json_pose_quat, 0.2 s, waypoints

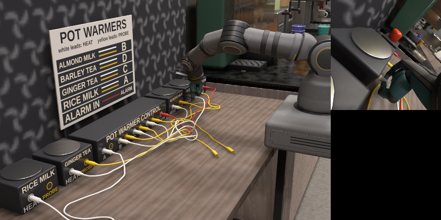R 579 -234 846, 12 0 -99, 1 -100 0, 1, tips 15 29 90, 15 47 92, 6 37 53. Base. Camera -83 1221 1358, 46 -83 -33, -88 -48 -2
{"arm": {"position": [0.579, -0.234, 0.846], "rotation": [0.000, 0.998, 0.004, 0.062], "gripper": 0.001, "thumb": [0.015, 0.029, 0.090], "index": [0.015, 0.047, 0.092], "middle": [0.006, 0.037, 0.053]}, "base": [0.000, 0.000, 0.000]}

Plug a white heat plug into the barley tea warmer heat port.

{"arm": {"position": [0.583, -0.233, 0.845], "rotation": [0.000, 0.998, 0.005, 0.062], "gripper": 0.000, "thumb": [0.017, 0.044, 0.081], "index": [0.019, 0.031, 0.081]}}
